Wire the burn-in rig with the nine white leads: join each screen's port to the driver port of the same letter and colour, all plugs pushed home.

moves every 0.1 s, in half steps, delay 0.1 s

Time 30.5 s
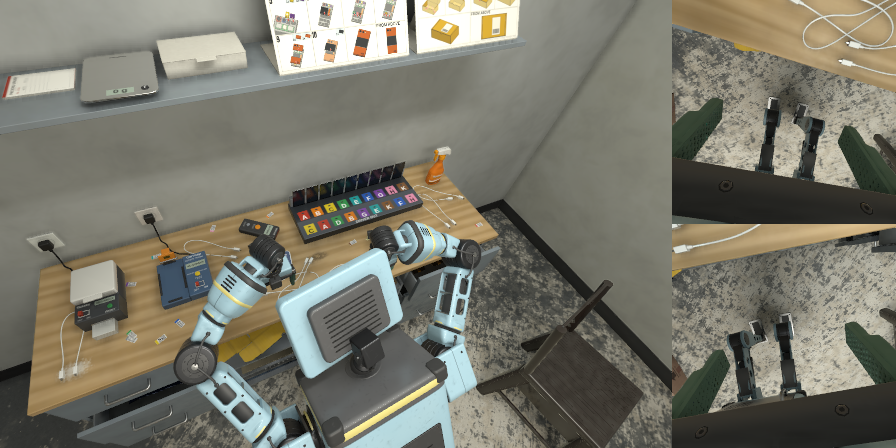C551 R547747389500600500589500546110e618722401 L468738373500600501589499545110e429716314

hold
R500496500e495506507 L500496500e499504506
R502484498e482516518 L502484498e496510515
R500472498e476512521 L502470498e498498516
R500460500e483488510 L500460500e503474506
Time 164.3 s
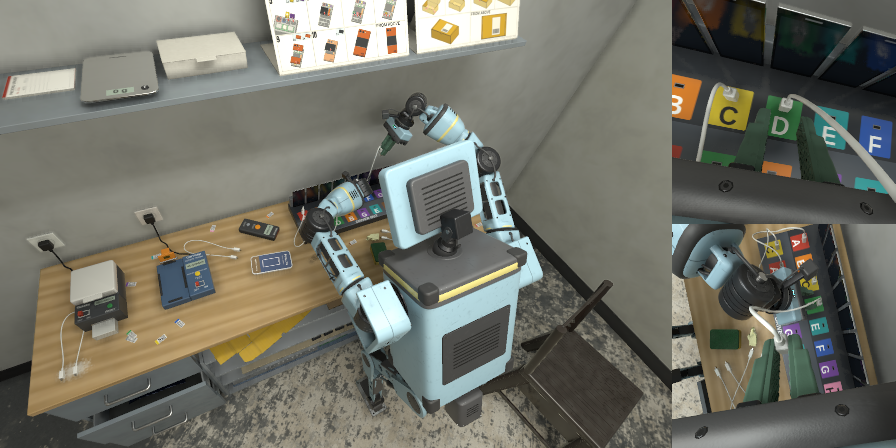C551 R558708505458590486461496592010e642688474 L530779513477581554592500540026e498718422

R488504498500502502500 L475444416498498498500e440458443
R479510495 L467454409496498499504e439462435
R469514494500500504500 L460454408496500499500
R459518491501502506500 L456458407492500497506
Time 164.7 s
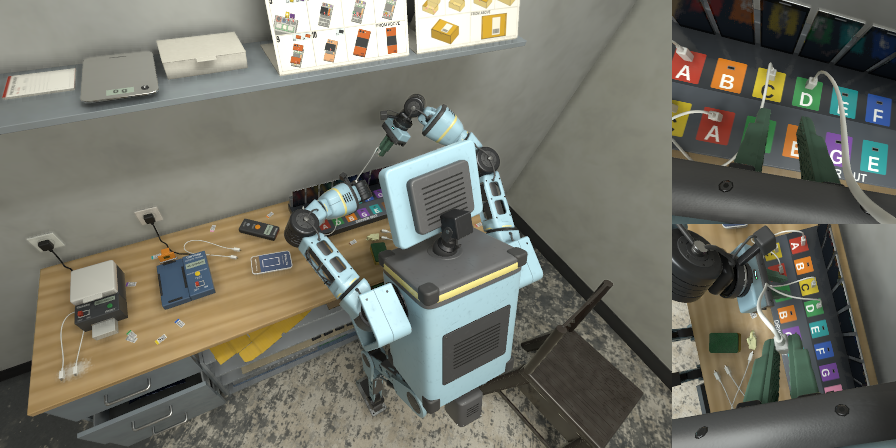C551 R556709505457589487462495592010e640689474 L525766495477581553592500540029e486709410

R450518488501502506500 L452458409489500495500
R446524489501502506500 L448460410487500496504
R444526489501502508500 L448460410485500494500e457484417
R446524489501502508500 L449460412485498494504e463482414
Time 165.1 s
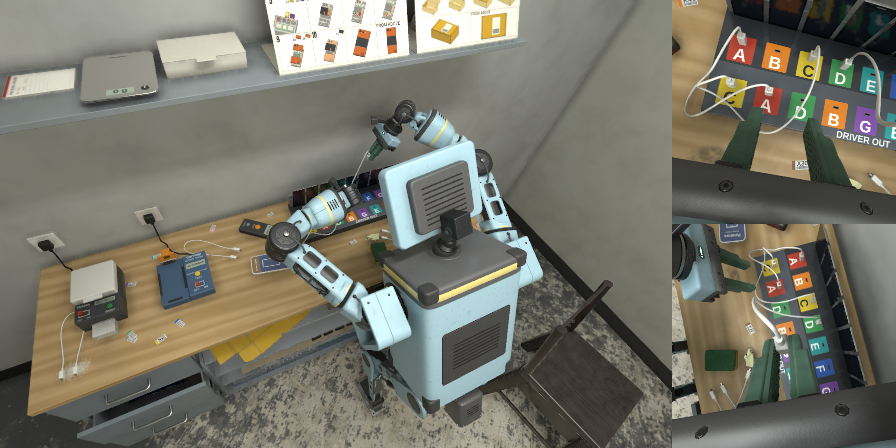C551 R545714503453587488463493593010e635692474 L514757475479585548592500540039e473705393

R448522488501502508500 L449460412485498494500
R446526489501502508500 L448460410485500494504
R442530489501502508500 L448460410485500494500
R440538487501504508500 L447460412485500494505
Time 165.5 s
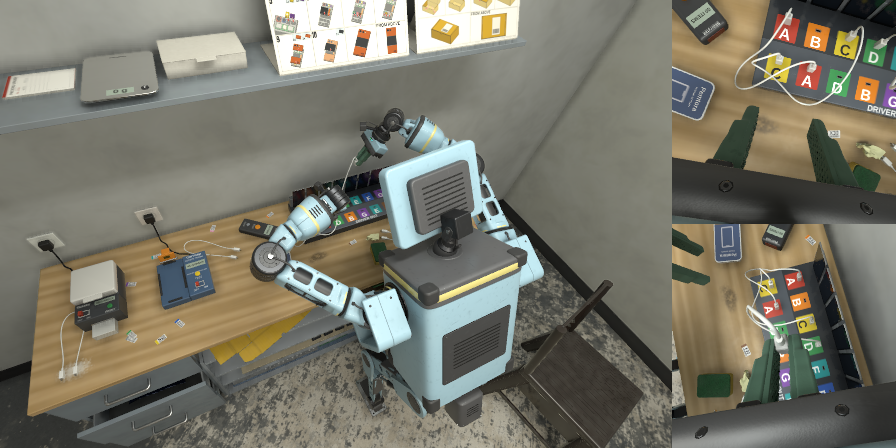C551 R534719500448585489465490593010e629695473 L503748456483590539592500540047e465703373

R440548487503504510500 L447460412485500494500
R438558486501504512500 L449460412485500494500
R436568486501504512500 L456464421487500494500
R438578486501504512500 L462470434489500495504
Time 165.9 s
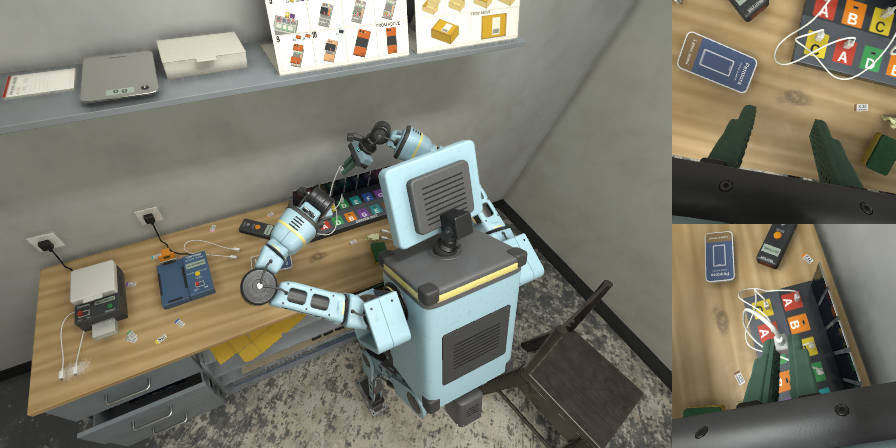C551 R520729497442581491468487594010e622701473 L492739436487595530592500540052e461706355

R450582488499502510500 L470478453492498497500
R465588492497500506500 L482486470494498499500
R485592496494498503500 L492494487
R500600496494496499500 L498498496
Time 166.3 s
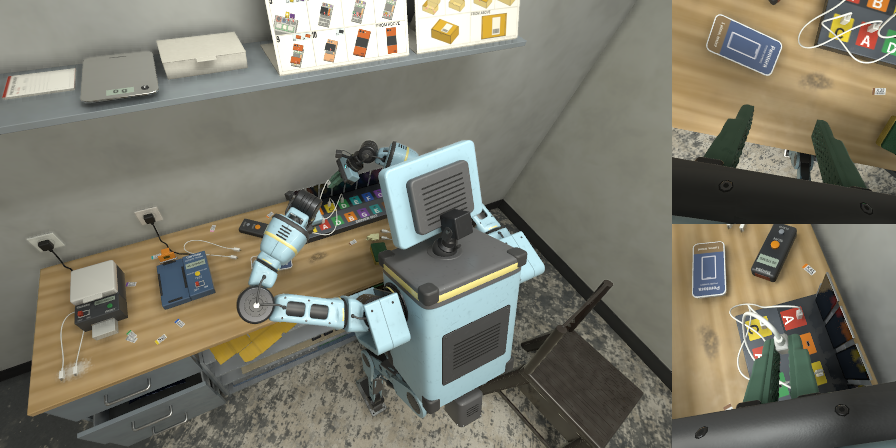C551 R509747495436576492470485594010e617711473 L485734425489596524591500541056e461708347

R512602501494494497500
R518602500492494497500
R526594501489492495500
R532586502489492495500
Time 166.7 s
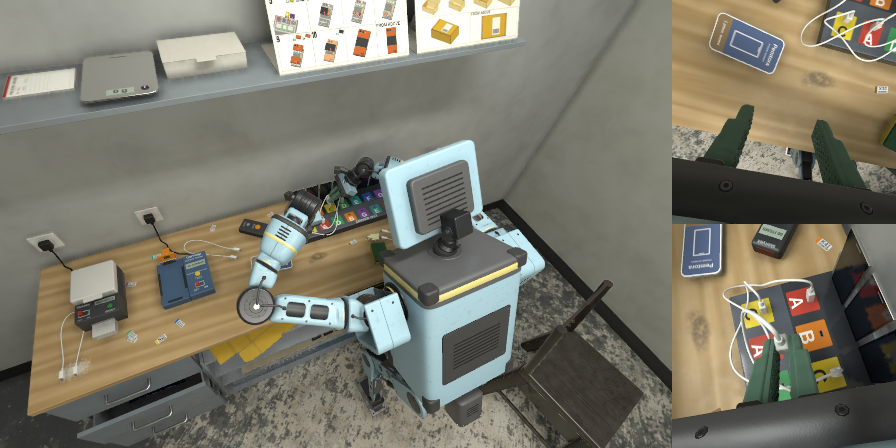C551 R511769494437577485466491594010e617724475 L485733425489597524591500541056e461708346

R535572504492494497500
R532562502494494499500
R524544501496496499500
R516532500
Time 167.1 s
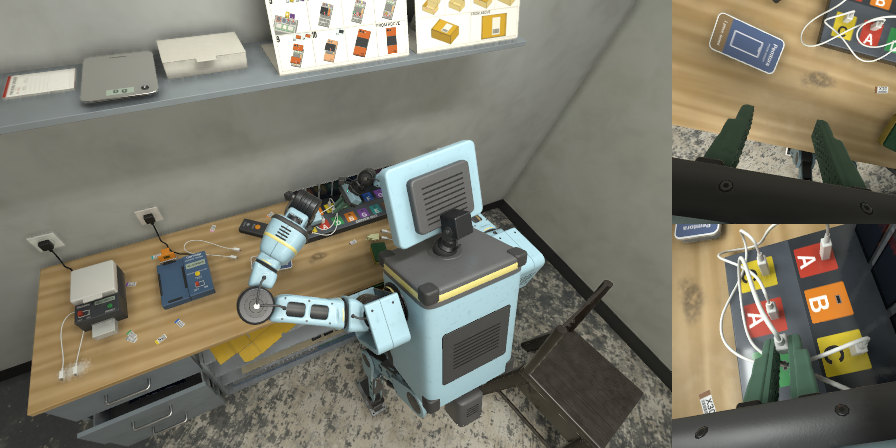C551 R518786495440577477461498592010e621734477 L485733425489597524591500541056e461708347

R508520499
R504514500
hold
hold
